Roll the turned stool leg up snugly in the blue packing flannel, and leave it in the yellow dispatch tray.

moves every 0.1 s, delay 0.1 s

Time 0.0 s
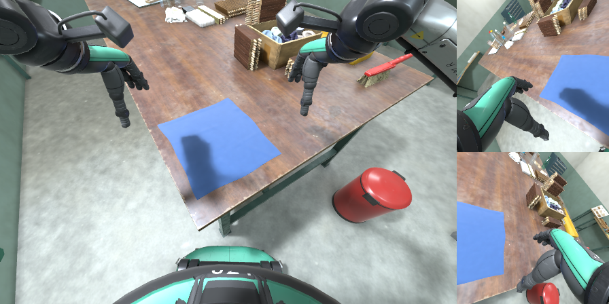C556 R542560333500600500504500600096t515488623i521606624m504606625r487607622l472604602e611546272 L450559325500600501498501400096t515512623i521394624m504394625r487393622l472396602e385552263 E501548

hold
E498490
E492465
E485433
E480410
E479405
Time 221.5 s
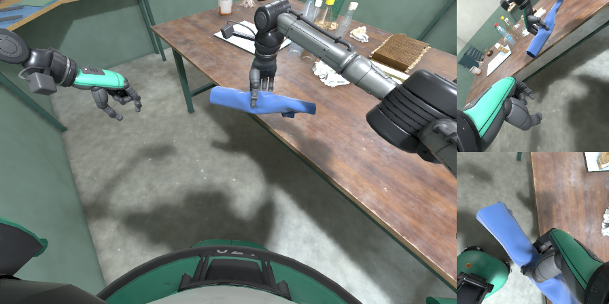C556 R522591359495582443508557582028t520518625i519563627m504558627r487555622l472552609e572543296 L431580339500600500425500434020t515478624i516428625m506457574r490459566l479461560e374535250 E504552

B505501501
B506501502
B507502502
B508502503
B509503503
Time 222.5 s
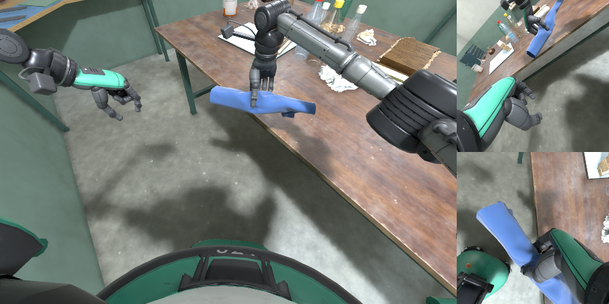C556 R522591359495582443508557582028t520518625i519563627m504558627r487555622l472552609e572543296 L431580339500600500425500434020t515478624i516428625m506457574r490459566l479461560e374535250 E504552

B509502502
B508502502
B507502502
B506502502
B505501502
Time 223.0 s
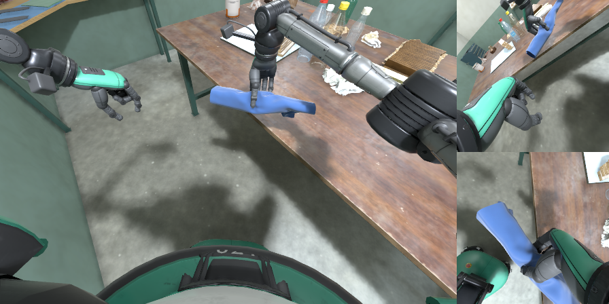C556 R522591359494582443508557582028t520518625i519563627m504558627r487555622l472552609e572543296 L431580339500600500425500434020t515478624i516428625m506457574r490459566l479461560e374535250 E504552

B504501501
hold
hold
B501500501
B503501501
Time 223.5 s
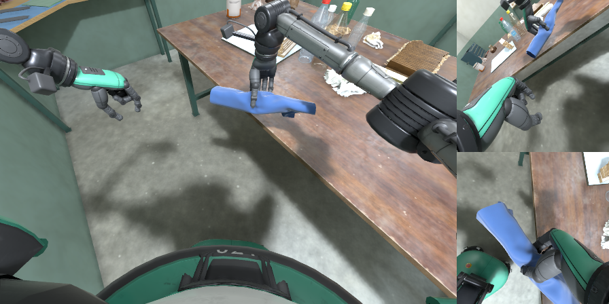C556 R522591359495582443508557582028t520518625i519563627m504558627r487555622l472552609e572543296 L431580339500600500425500434020t515478624i516428625m506457574r490459566l479461560e374535250 E504552

B504501501
B505501501
B506502502
B508502502
B509502503
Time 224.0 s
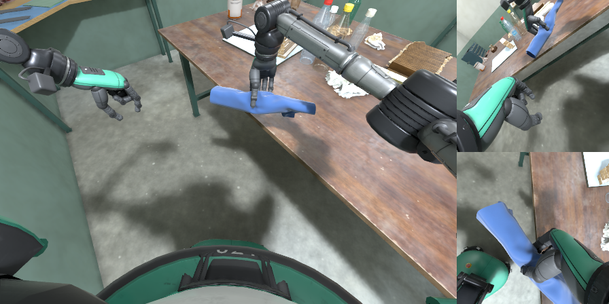C556 R522591359494582443508557582027t520518625i519563627m504558627r487555622l472552609e572543296 L431580339500600500425500434020t515478624i516428625m506457574r490459566l479461560e374535250 E504552

B509503503
B509503503
B510503503
B510503503
B510503503
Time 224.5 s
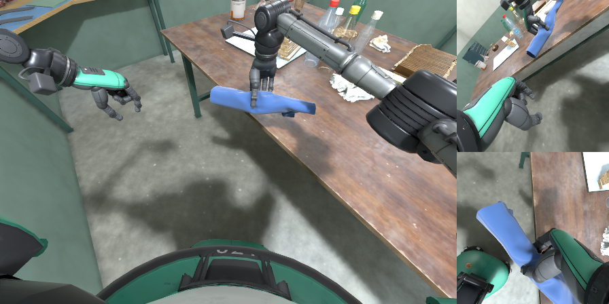C556 R522591359495582443508557582027t520518625i519563627m504558627r487555622l472552609e572543296 L431580339500600500425500434020t515478624i516428625m506457574r490459566l479461560e374535250 E504552

B510502503
B509502503
B508502502
B507502502
B506502502
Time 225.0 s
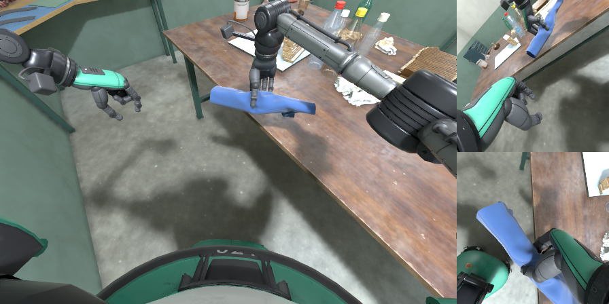C556 R522591359494582443508557582027t520518625i519563627m504558627r487555622l472552609e572543296 L431580339500600500425500434020t515478624i516428625m506457574r490459566l479461560e374535250 E504552

B504501501
B503501501
hold
hold
B501500500
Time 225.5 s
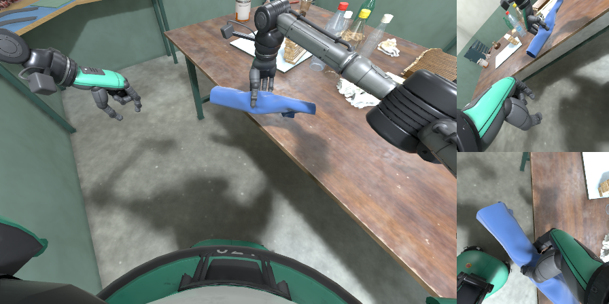C556 R522591359494582443508557582027t520518625i519563627m504558627r487555622l472552609e572543296 L431580339500600500425500434020t515478624i516428625m506457574r490459566l479461560e374535250 E504552

B503501501
B505501501
B506501501
B507502502
B507502503
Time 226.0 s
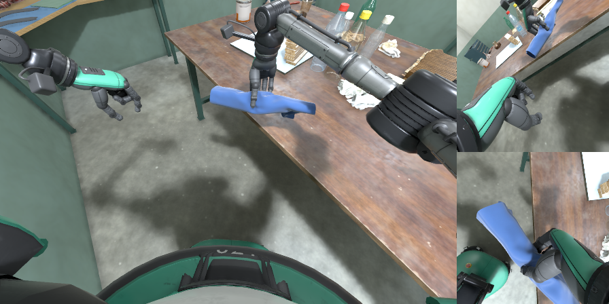C556 R522591359495582443508557582027t520518625i519563627m504558627r487555622l472552609e572543296 L431580339500600500425500434020t515478624i516428625m506457574r490459566l479461560e374535250 E504552

B508502503
B509503503
B510503503
B510503503
B510503503
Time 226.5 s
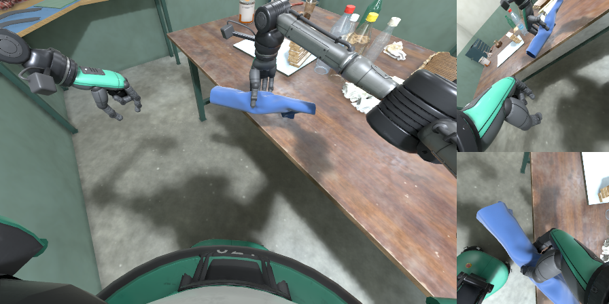C556 R522591359494582443508557582027t520518625i519563627m504558627r487555622l472552609e572543297 L431580339500600500425500434020t515478624i516428625m506457574r490459566l479461560e374535250 E504552

B510502503
B510502502
B509502502
B507502502
B506502502
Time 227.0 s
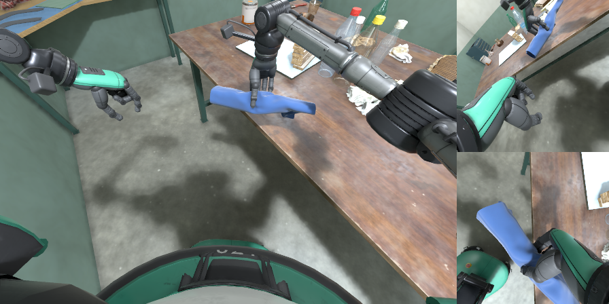C556 R522591359494582443508557582027t520518625i519563627m504558627r487555622l472552609e572543296 L431580339500600500425500434020t515478624i516428625m506457574r490459566l479461560e374535250 E504552

B506502502
B504501502
B502501501
hold
B501500500
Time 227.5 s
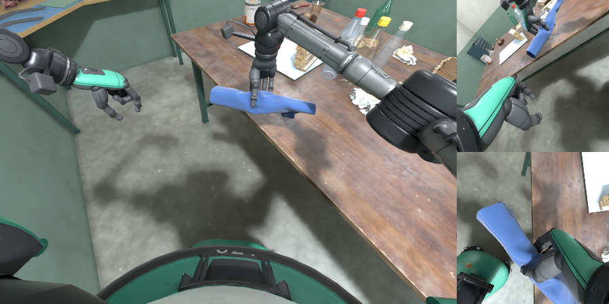C556 R522591359495582443508557582027t520518625i519563627m504558627r487555622l472552609e572543296 L431580339500600500425500434020t515478624i516428625m506457574r490459566l479461560e374535250 E504552

B502500500
B504501501
B505501502
B506502502
B507502502
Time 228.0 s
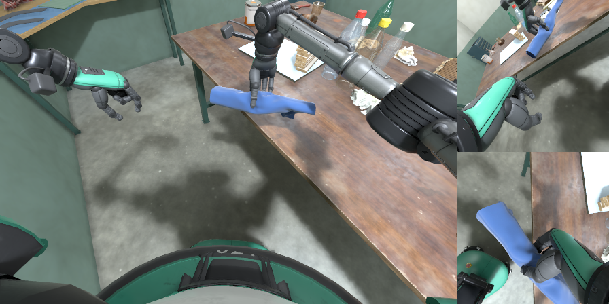C556 R522591359494582443508557582027t520518625i519563627m504558627r487555622l472552609e572543296 L431580339500600500425500434020t515478624i516428625m506457574r490459566l479461560e374535250 E504552

B508502502
B509502503
B510503503
B510503503
B510503503
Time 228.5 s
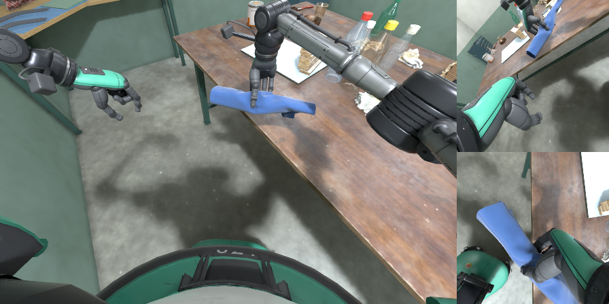C556 R522591359494582443508557582027t520518625i519563627m504558627r487555622l472552609e572543297 L431580339500600500425500434020t515478624i516428625m506457574r490459566l479461560e374535250 E504552

B510503503
B509502503
B509502503
B508502502
B507502502
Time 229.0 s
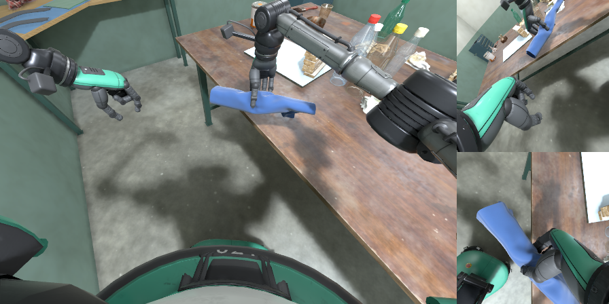C556 R522591359495582443508557582027t520518625i519563627m504558627r487555622l472552609e572543296 L431580339500600500425500434020t515478624i516428625m506457574r490459566l479461560e374535250 E504552

B506502502
B506502502
hold
B502500500
hold
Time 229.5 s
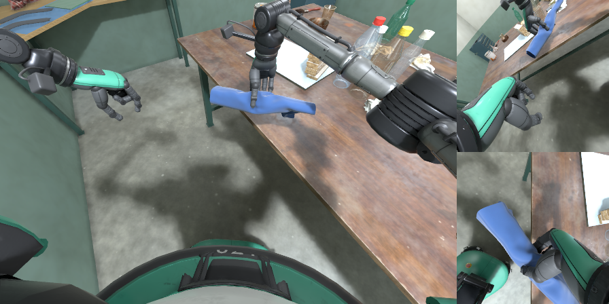C556 R522591359495582443508557582027t520518625i519563627m504558627r487555622l472552609e572543296 L431580339500600500425500434020t515478624i516428625m506457574r490459566l479461560e375535250 E504552

B501501501
B502501501
B504501501
B505501501
B507502502
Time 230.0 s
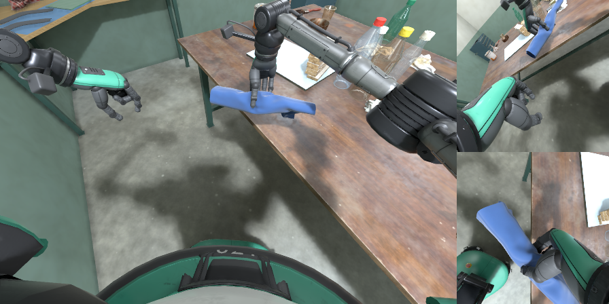C556 R522591359495582443508557582027t520518625i519563627m504558627r487555622l472552609e572543297 L431580339500600500425500434020t515478624i516428625m506457574r490459566l479461560e375535250 E504552

B508502502
B508502503
B509502503
B510503503
B510503503
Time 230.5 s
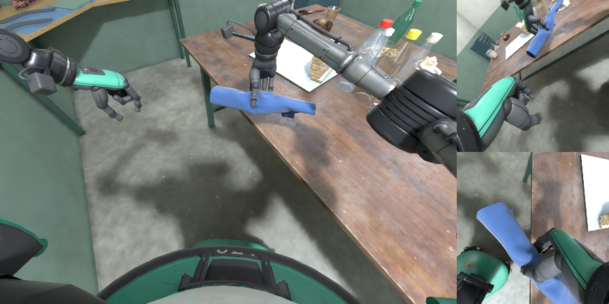C556 R522591359494582443508557582027t520518625i519563627m504558627r487555622l472552609e572543297 L431580339500600500425500434020t515478624i516428625m506457574r490459566l479461560e374535250 E504552

B510503503
B510503503
B509503503
B509502503
B508502502
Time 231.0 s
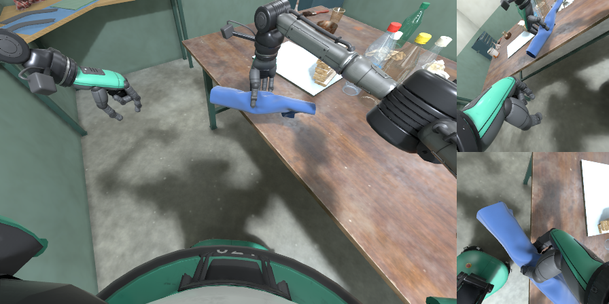C556 R522591359494582443508557582027t520518625i519563627m504558627r487555622l472552609e572543296 L431580339500600500425500434020t515478624i516428625m506457574r490459566l479461560e374535250 E504552

B507502502
B506502502
B505501501
B503501501
hold
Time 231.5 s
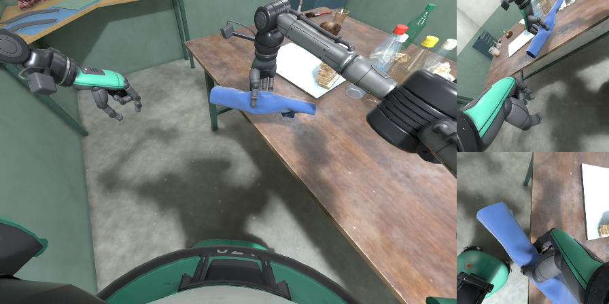C556 R522591359495582443508557582027t520518625i519563627m504558627r487555622l472552609e572543296 L431580339500600500425500434020t515478624i516428625m506457574r490459566l479461560e374535250 E504552

hold
B502500500
B503500501
B504501501
B505502501
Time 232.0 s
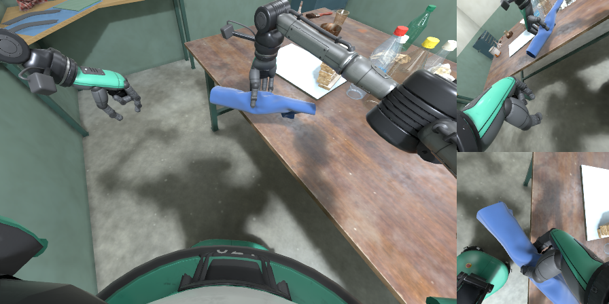C556 R522591359494582443508557582027t520518625i519563627m504558627r487555622l472552609e572543297 L431580339500600500425500434020t515478624i516428625m506457574r490459566l479461560e374535250 E504552

B507502502
B508502503
B509502503
B509502502
B510503503
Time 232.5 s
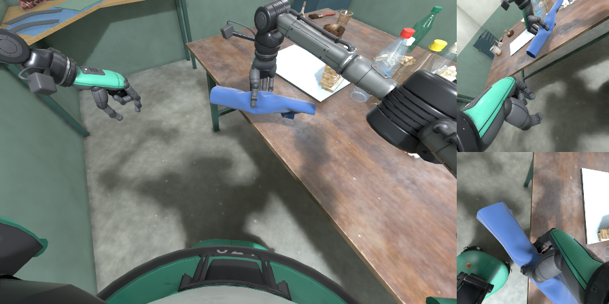C556 R522591359495582443508557582027t520518625i519563627m504558627r487555622l472552609e572543297 L431580339500600500425500434020t515478624i516428625m506457574r490459566l479461560e374535250 E504552

B510503503
B510503503
B510503503
B509503503
B508502502
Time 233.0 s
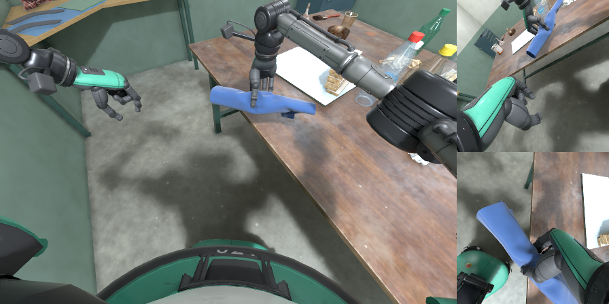C556 R522591359495582443508557582027t520518625i519563627m504558627r487555622l472552609e572543296 L431580339500600500425500434020t515478624i516428625m506457574r490459566l479461560e374535250 E504552

B508502502
B507502502
B505501502
B504501501
B503501501
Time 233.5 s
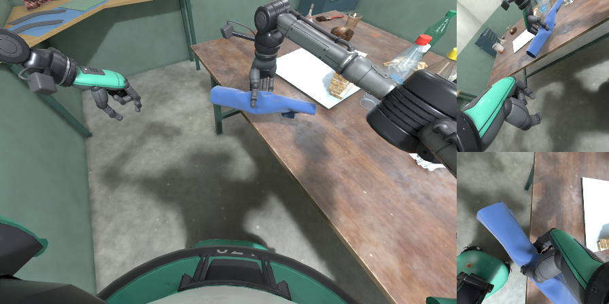C556 R522591359495582443508557582027t520518625i519563627m504558627r487555622l472552609e572543296 L431580339500600500425500434020t515478624i516428625m506457574r490459566l479461560e374535250 E504552

hold
B501500500
B502500500
B503501501
B504501502
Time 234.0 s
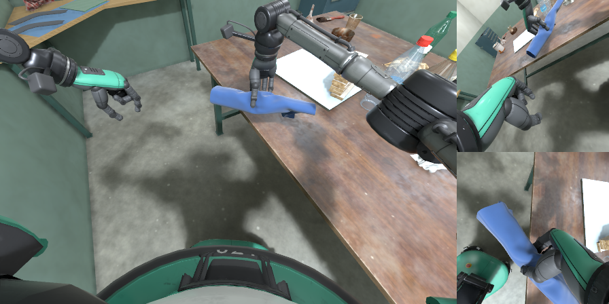C556 R522591359495582443508557582027t520518625i519563627m504558627r487555622l472552609e572543297 L431580339500600500425500434020t515478624i516428625m506457574r490459566l479461560e374535250 E504552

B506502502
B507502502
B508502502
B509502503
B510503503
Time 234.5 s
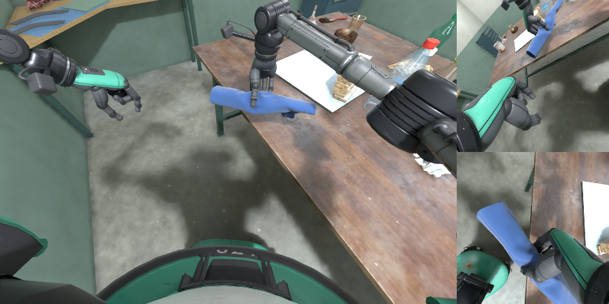C556 R522591359495582443508557582027t520518625i519563627m504558627r487555622l472552609e572543296 L431580339500600500425500434020t515478624i516428625m506457574r490459566l479461560e374535250 E504552

B510503503
B510503503
B510503503
B510502503
B509502503
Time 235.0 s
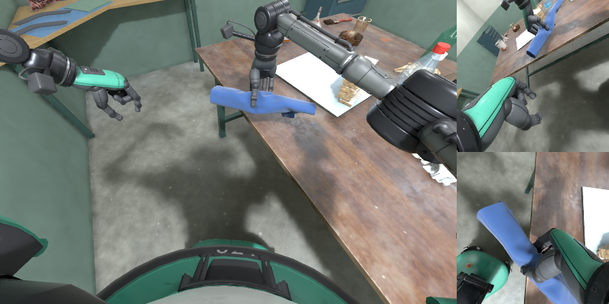C556 R522591359495582443508557582027t520518625i519563627m504558627r487555622l472552609e572543296 L431580339500600500425500434020t515478624i516428625m506457574r490459566l479461560e374535250 E504552

B508502502
B507502502
B507502502
B505502502
B504501501
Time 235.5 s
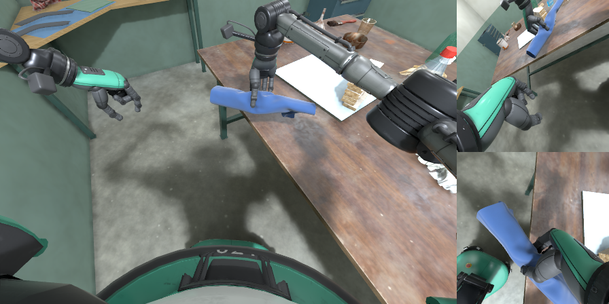C556 R522591359494582443508557582027t520518625i519563627m504558627r487555622l472552609e572543296 L431580339500600500425500434020t515478624i516428625m506457574r490459566l479461560e374535250 E504552

hold
hold
hold
B501500500
hold
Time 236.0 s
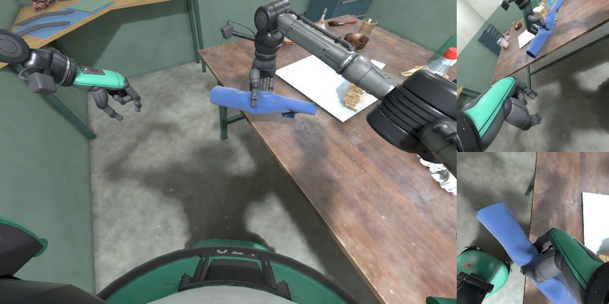C556 R522591359494582443508557582027t520518625i519563627m504558627r487555622l472552609e572543296 L431580339500600500425500434020t515478624i516428625m506457574r490459566l479461560e374535250 E504552

B501501501
hold
B502500500
B502500500
B502501501
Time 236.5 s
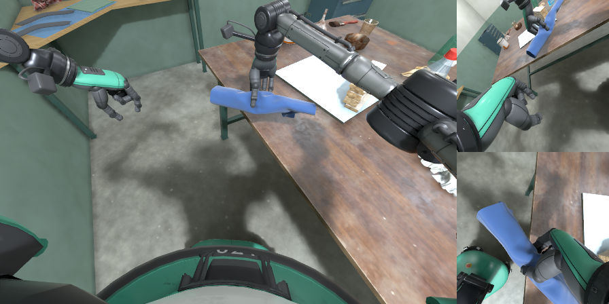C556 R523591359495582443508557582027t520518625i519563627m504558627r487555622l472552609e572543297 L431580339500600500425500434020t515478624i516428625m506457574r490459566l479461560e375535250 E504552

B502501501
B503501501
B503501501
B504501501
B504501501
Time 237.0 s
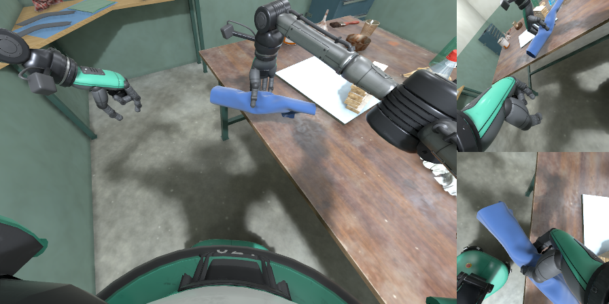C556 R522591359495582443508557582027t520518625i519563627m504558627r487555622l472552609e572543296 L431580339500600500425500434020t515478624i516428625m506457574r490459566l479461560e374535250 E504552

B504501501
B504501501
B504501501
B504501502
B505501502
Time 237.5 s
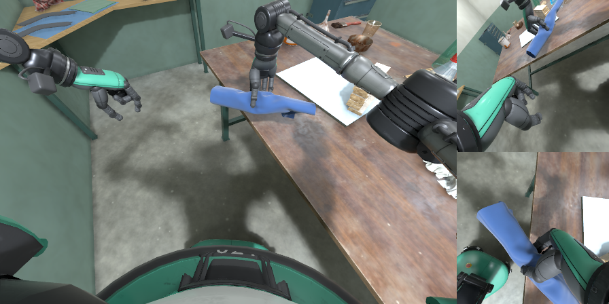C556 R522591359494582443508557582027t520518625i519563627m504558627r487555622l472552609e572543296 L431580339500600500425500434020t515478624i516428625m506457574r490459566l479461560e374535250 E504552

B506502501
B506502501
B506501502
B506501502
B506502502
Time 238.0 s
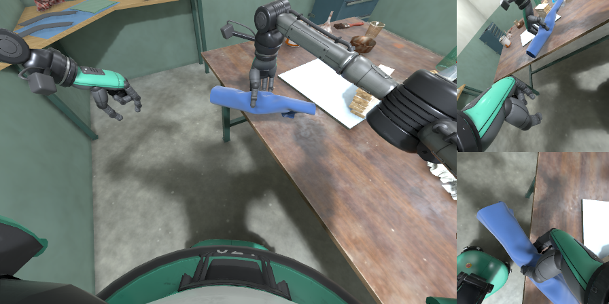C556 R522591359495582443508557582027t520518625i519563627m504558627r487555622l472552609e572543296 L431580339500600500425500434020t515478624i516428625m506457574r490459566l479461560e375535250 E504552

B506502502
B507502502
B508502502
B508502502
B507502503
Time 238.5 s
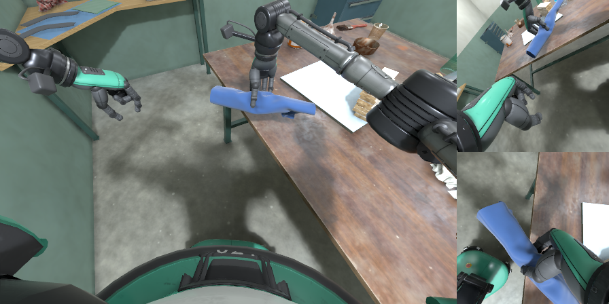C556 R522591359495582443508557582027t520518625i519563627m504558627r487555622l472552609e572543297 L431580339500600500425500434020t515478624i516428625m506457574r490459566l479461560e374535250 E504552

B508502503
B508502502
B508503502
B509503503
B509502503
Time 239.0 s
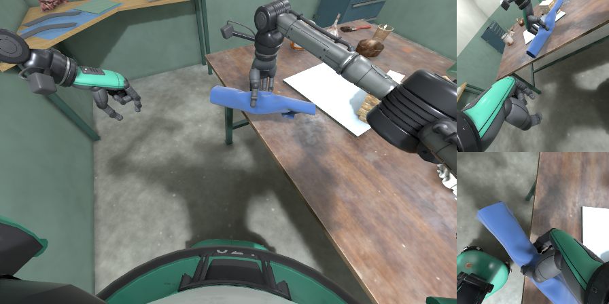C556 R522591359494582443508557582027t520518625i519563627m504558627r487555622l472552609e572543296 L431580339500600500425500434020t515478624i516428625m506457574r490459566l479461560e374535250 E504552

B509502503
B510503503
B510503503
B510503503
B510503503
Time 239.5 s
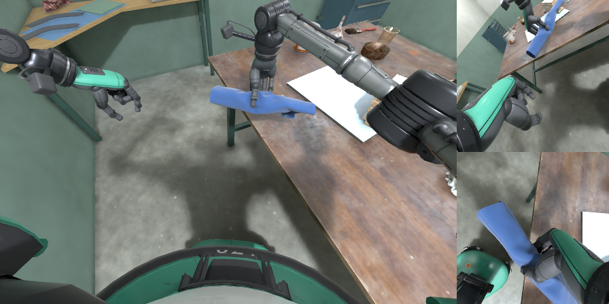C556 R522591359494582443508557582027t520518625i519563627m504558627r487555622l472552609e572543296 L431580339500600500425500434020t515478624i516428625m506457574r490459566l479461560e374535250 E504552

B510503503
B510502503
B511503503
B512503503
B512503503
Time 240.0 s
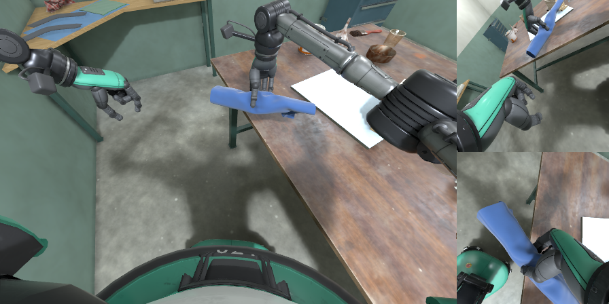C556 R522591359494582443508557582027t520518625i519563627m504558627r487555622l472552609e572543297 L431580339500600500425500434020t515478624i516428625m506457574r490459566l479461560e374535250 E504552

B511503504
B511503504
B512503503
B513504503
B513504504
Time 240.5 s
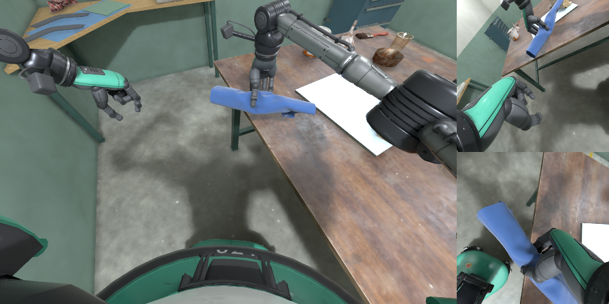C556 R522591359495582443508557582027t520518625i519563627m504558627r487555622l472552609e572543297 L431580339500600500425500434020t515478624i516428625m506457574r490459566l479461560e374535250 E504552

B512503504
B512503504
B513504504
B514504504
B514503504
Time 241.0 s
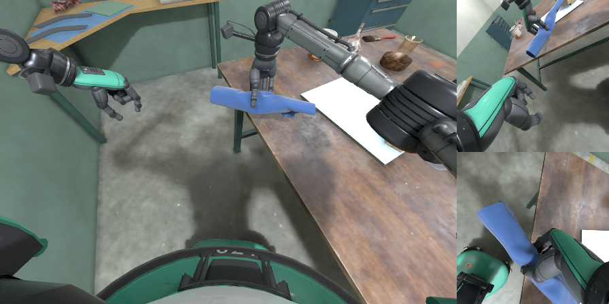C556 R522591359494582443508557582027t520518625i519563627m504558627r487555622l472552609e572543297 L431580339500600500425500434020t515478624i516428625m506457574r490459566l479461560e374535250 E504552

B513503504
B513504504
B514504504
B515504504
B514504504
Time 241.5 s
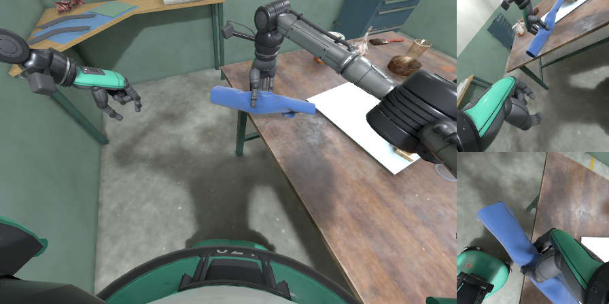C556 R522591359494582443508557582027t520518625i519563627m504558627r487555622l472552609e572543297 L431580339500600500425500434020t515478624i516428625m506457574r490459566l479461560e374535250 E504552

B514504505
B515504505
B515504504
B515504504
B515504505
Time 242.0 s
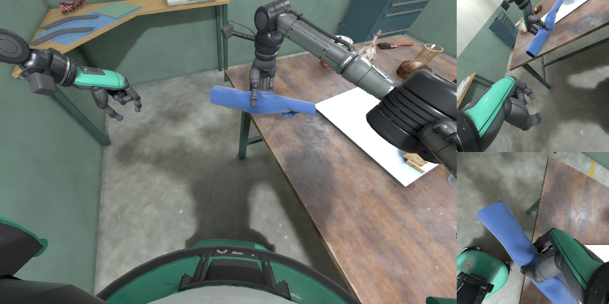C556 R522591359494582443508557582027t520518625i519563627m504558627r487555622l472552609e572543296 L431580339500600500425500434020t515478624i516428625m506457574r490459566l479461560e374535250 E504552

B515504505
B515504504
B516505504
B516505505
B516504505
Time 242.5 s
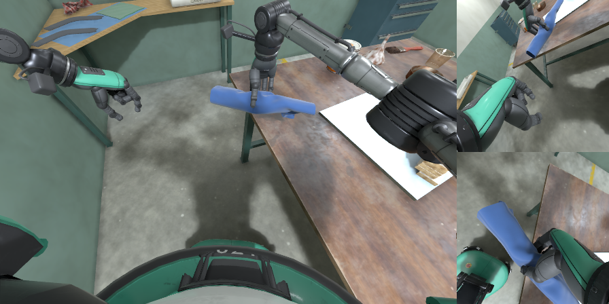C556 R522591359494582443508557582027t520518625i519563627m504558627r487555622l472552609e572543297 L431580339500600500425500434020t515478624i516428625m506457574r490459566l479461560e374535250 E504552

B516504505
B516505505
B516505505
B516504505
B516504505
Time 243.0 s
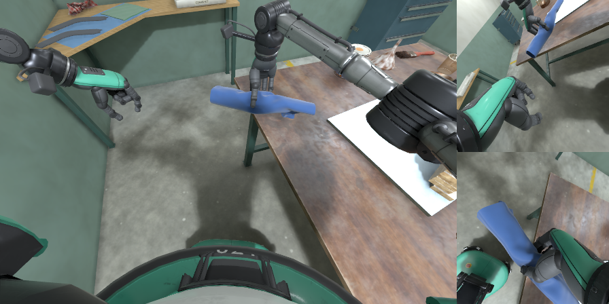C556 R522591359494582443508557582027t520518625i519563627m504558627r487555622l472552609e572543296 L431580339500600500425500434020t515478624i516428625m506457574r490459566l479461560e374535250 E504552

B516504505
B517505505
B517505505
B517505505
B517504505
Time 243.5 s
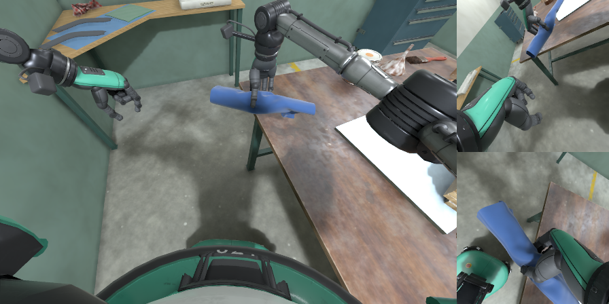C556 R522591359494582443508557582027t520518625i519563627m504558627r487555622l472552609e572543296 L431580339500600500425500434020t515478624i516428625m506457574r490459566l479461560e374535250 E504552

B517504505
B517505505
B517505505
B517505505
B517505505
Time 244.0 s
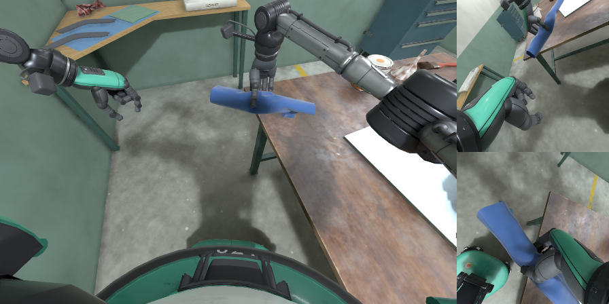C556 R522591359494582443508557582027t520518625i519563627m504558627r487555622l472552609e572543296 L431580339500600500425500434020t515478624i516428625m506457574r490459566l479461560e374535250 E504552

B517505505
B517504505
B518504505
B518505505
B517505506
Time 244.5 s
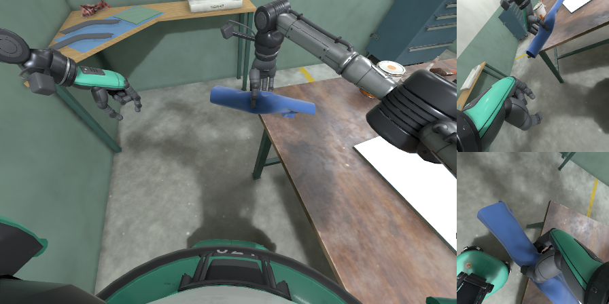C556 R522591359495582443508557582027t520518625i519563627m504558627r487555622l472552609e572543297 L431580339500600500425500434020t515478624i516428625m506457574r490459566l479461560e374535250 E504552

B517505506
B518505505
B518505505
B517505505
B517505505
